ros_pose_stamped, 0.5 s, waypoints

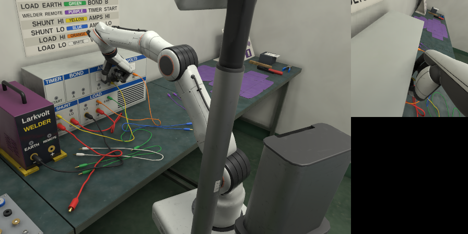R 799 139 179, 23 25 -94, 31 -93 -18, 0, tips 19 52 154, 26 79 157, 10 64 88, -15 61 79, -32 59 72. Base. Camera -440 486 717, 75 -44 -49, -47 -88 8
pose: {position: {x: 0.7990, y: 0.1387, z: 0.1789}, orientation: {x: -0.974, y: -0.143, z: -0.136, w: 0.110}}
gripper: {position: 0.0000}
thumb: {thumb_x: 0.0188, thumb_y: 0.0522, thumb_z: 0.1543}
index: {index_x: 0.0258, index_y: 0.0788, index_z: 0.1575}
middle: {middle_x: 0.0095, middle_y: 0.0640, middle_z: 0.0884}
ring: {ring_x: -0.0147, ring_y: 0.0613, ring_z: 0.0792}
little: {little_x: -0.0318, little_y: 0.0592, little_z: 0.0719}
base: {forward: 0.0000, left: 0.0000, turn_left: 0.000}

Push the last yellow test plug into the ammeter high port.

pose: {position: {x: 0.7808, y: 0.1257, z: 0.1989}, orientation: {x: -0.974, y: -0.145, z: -0.136, w: 0.110}}
gripper: {position: 0.0130}
thumb: {thumb_x: 0.0235, thumb_y: 0.0437, thumb_z: 0.1543}
index: {index_x: 0.0243, index_y: 0.0914, index_z: 0.1562}
middle: {middle_x: 0.0090, middle_y: 0.0628, middle_z: 0.0974}
ring: {ring_x: -0.0147, ring_y: 0.0586, ring_z: 0.0863}
little: {little_x: -0.0310, little_y: 0.0566, little_z: 0.0789}
base: {forward: 0.0000, left: -0.0006, turn_left: 0.000}
